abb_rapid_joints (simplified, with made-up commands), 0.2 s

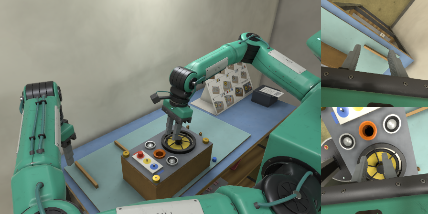R joints 108 10 -95 101 -75 73 11, 481 114 193, 4 19 -98, 98 -18 0, 30. L joints 110 63 -100 88 99 -99 -42, 602 463 222, 0 -1 -100, 92 40 0, 56. Torso joints 546. Base. Camera 15 618 716, 62 -59 -51, -69 -72 0
T_ROB_R: MoveAbsJ [108.2,9.6,-95.3,101.0,-75.0,73.5,10.8], v10, fine, tool0;
T_ROB_R: g_MoveTo 29.8;
T_ROB_L: MoveAbsJ [110.4,63.0,-99.5,87.8,99.1,-98.7,-41.8], v10, fine, tool0;
T_ROB_L: g_MoveTo 56.2;
Set_torso [545.9];
Set_base [0.0,0.0,0.0];

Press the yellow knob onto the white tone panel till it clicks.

T_ROB_R: MoveAbsJ [107.6,19.1,-94.8,111.4,-76.9,70.8,12.0], v300, fine, tool0;
Set_base [0.1,0.0,0.0];
